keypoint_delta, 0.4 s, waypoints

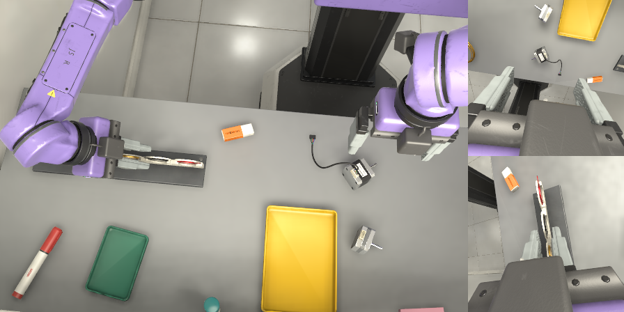R -162 836 327, 59 79 16, -10 26 -96, 20. L 228 662 277, 0 100 0, -100 0 10, 94. Camera 916, 1 93 37, 100 -1 0

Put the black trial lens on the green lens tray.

R502503501500500498500500498 L500500500
